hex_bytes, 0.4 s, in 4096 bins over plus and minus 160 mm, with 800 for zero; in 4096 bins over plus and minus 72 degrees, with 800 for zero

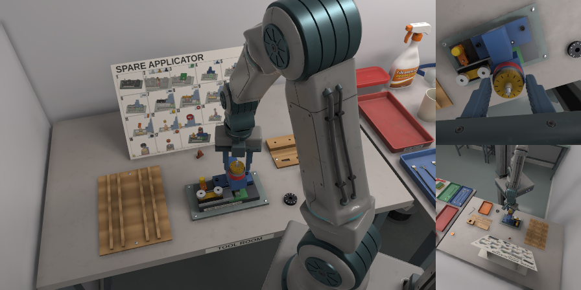R 34 723 624, -1 100 0, 100 1 -2, 45. Base. Camera 1677, -2 72 69, 100 2 0

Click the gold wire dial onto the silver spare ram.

7FF7FF76680080080097F800800800
